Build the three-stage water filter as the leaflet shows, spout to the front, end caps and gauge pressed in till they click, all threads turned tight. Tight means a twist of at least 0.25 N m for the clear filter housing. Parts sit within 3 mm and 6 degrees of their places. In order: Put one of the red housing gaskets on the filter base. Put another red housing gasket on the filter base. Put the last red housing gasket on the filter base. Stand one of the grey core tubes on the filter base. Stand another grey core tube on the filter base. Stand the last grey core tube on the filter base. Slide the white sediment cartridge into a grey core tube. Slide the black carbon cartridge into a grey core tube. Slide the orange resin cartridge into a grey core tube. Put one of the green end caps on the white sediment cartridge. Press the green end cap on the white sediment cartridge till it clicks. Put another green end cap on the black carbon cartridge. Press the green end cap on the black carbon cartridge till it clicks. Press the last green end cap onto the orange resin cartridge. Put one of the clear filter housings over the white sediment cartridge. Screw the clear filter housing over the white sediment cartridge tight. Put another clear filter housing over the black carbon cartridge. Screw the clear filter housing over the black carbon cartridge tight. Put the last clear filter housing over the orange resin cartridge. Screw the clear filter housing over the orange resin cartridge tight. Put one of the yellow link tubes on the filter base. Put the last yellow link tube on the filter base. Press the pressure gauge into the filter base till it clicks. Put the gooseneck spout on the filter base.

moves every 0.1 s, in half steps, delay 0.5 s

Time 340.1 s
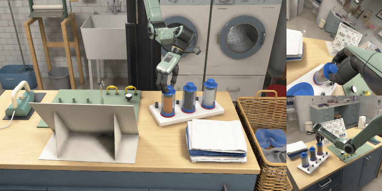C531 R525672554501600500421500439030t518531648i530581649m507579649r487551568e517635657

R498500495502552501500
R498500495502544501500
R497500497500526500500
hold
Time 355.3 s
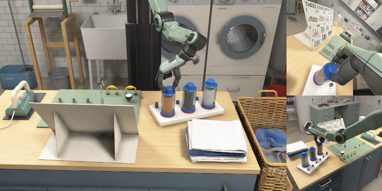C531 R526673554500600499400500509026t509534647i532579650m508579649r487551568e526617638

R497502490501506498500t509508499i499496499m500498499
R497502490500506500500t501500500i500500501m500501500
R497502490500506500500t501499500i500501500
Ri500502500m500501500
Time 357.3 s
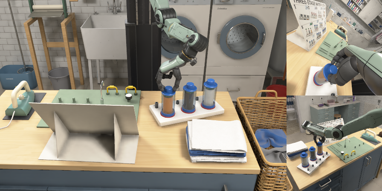C531 R525672553500600500402500519038t520528648i531587650m508584650r487549580e527610632

R496478501498482499500t496506499i500502501m500496499r500501497
R495478502498482499500t496504499m500497499r500501497
R488486511499482502500t500498500m500502500r500501498
R472496524499478502500t500493501i501499500m501505501r500499507
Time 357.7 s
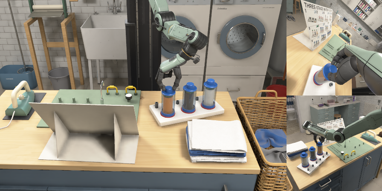C531 R526671554500600500400500505030t522532649i530582649m508581650r487549574e526615637

R459506539497474501500r500500508
R449514548497472503500i500499500r500499507
R443520554497468503500r500500503
R436526556495466502500
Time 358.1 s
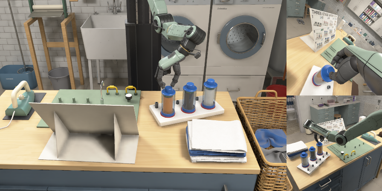C531 R525667554500600500400500491025t519537648i530584650m508578649r487550571e525620640

R433530557494464504500r500500501
R430530556496464505500
R430526554496464505500
R430526556496464505500
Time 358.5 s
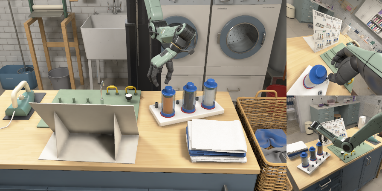C531 R516669562499600498404498471033t519530649i531583650m509582650r487549579e519632653

R430526556498464506500
R428524553498464506500
R428524553496464505500
R430522554495466507500
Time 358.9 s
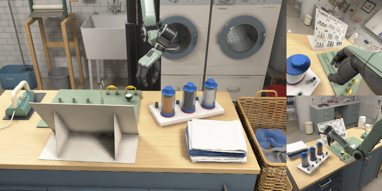C531 R501675575498600494416495446033t519530649i531583650m509583650r487549580e508645675

R430522554495466507500
R433520551497466508500
R439518548497468508500
R441516547497470508500
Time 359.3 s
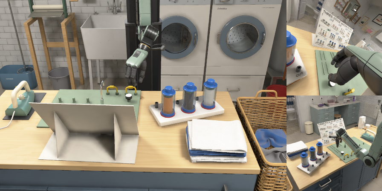C531 R485680586496600491435491425033t519530649i531583650m509583650r487549580e500651697

R441514547498470506500
R442514545500470506500
R442518545499472508500
R444520546499472508500
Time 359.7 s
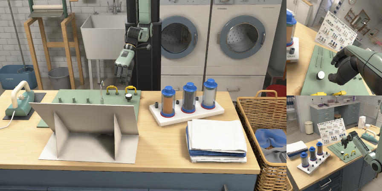C531 R470684598494599488458486410033t519530649i531583650m509583650r487549580e500652714

R460528535500478506500
R479536518501488503500
R491528507
hold
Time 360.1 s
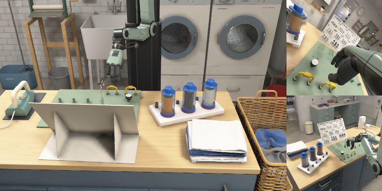C531 R457688608493599484480483403033t519530649i531583650m509583650r487549580e505651720

hold
hold
hold
hold
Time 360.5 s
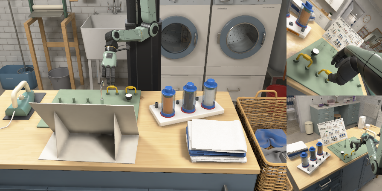C531 R449694614493598483494482402033t519530649i531583650m509583650r487549580e507651719

R501514496t501501500m500499500
R500528494499498502500t501504500i500496500m500496500
R499532496t500505500m500495500
R500528500500500500500t500504500i500496500m500495500
R499516502t500504500i500496500m500495500
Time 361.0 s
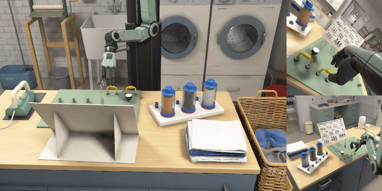C531 R449695614492598483494483402033t519530649i531583650m509583650r487549580e507651719

Rt500504500i500496500m500495500
R500500500t500504500i500496500m500495500
Rt500504500i500495500m500495500
Rt500504500i500495500m500495500
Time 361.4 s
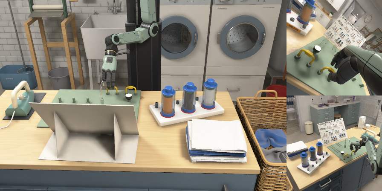C531 R449700614492598483494483402025t519534649i531579650m509578650r487549580e507651718

Rt500504500i500495500m500495500
Rt500499500i500495500m499500500
Ri500497500
Rt500508498i500498499m499496498r500500499
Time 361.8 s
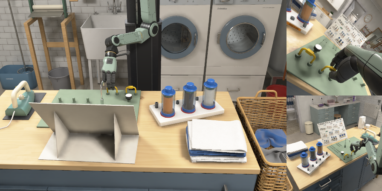C531 R449701614492598483494483402015t520539649i531574650m509572650r487549580e507651719

Rt501515496i499497498m500493497r500500496
Rt502518495i499495498m500491497
Ri499494498r500500496
Rr500500497
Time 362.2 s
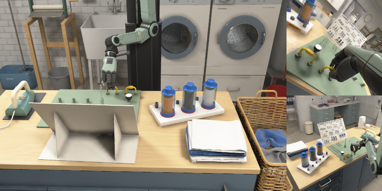C531 R449701614492598483494483402011t520539649i531569650m508570650r487549580e507651719

Rm499492496r500500497
R500492500t501516495r500500497
R500476500r500501497
R500466500
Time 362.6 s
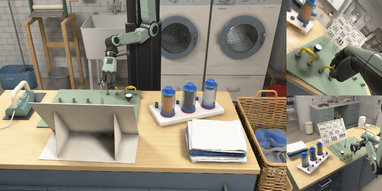C531 R449701614492598483494483402008t520541649i531569650m508569650r487549576e507651719

R501466498r500501497
R501476498
R500490500
Rr500501498
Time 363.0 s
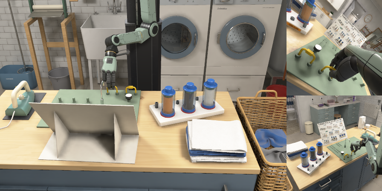C531 R449700614492598483494483402008t520541649i531569650m508569650r487549572e507651719

hold
hold
hold
hold
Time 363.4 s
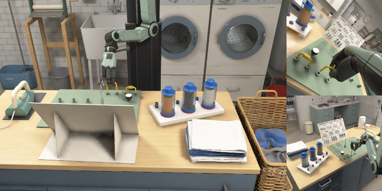C531 R449694614492598483494483402008t520541649i531569650m508568650r487550569e506651718

R506472496
R518448491500498500500
R546446478500496500500
R576458465500494500500
R592472460500492500500
R601484461498490499500
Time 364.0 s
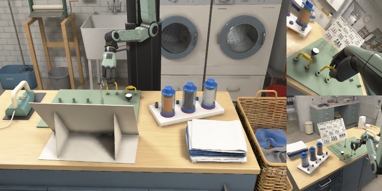C531 R449694614492598483494483402008t520541649i531569650m508568650r487551567e506651718

R603494466498490499500
R605500473499490497500
R605502478499488497500
R607506480501488498500
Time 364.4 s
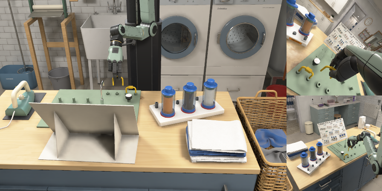C531 R461683608492598483498483401008t520541649i531569650m508568650r487551567e505651719

R608508483501488498500
R607506485501488498500
R607506485501488498500
R608506487499488497500
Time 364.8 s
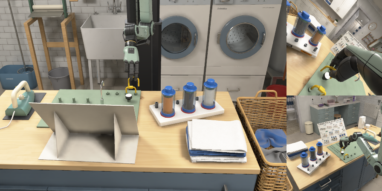C531 R484682601493598482505483402008t520541649i531569650m508568650r487551567e502651721

R608504487499488497500
R607504485501488498500
R606504482501488498500
R606504476501488498500
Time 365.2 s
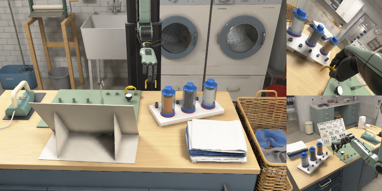C531 R508683597494598483513484402008t520541649i531569650m508568650r487551567e499651720

R604504469501488498500
R600504463501488498500
R587514465501488498500
R568524469501490498500
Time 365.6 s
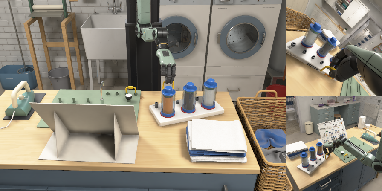C531 R532684594496598482521484404008t520541649i531569650m508568650r487551567e498652713

R536530481
R508528494
R497518501
hold
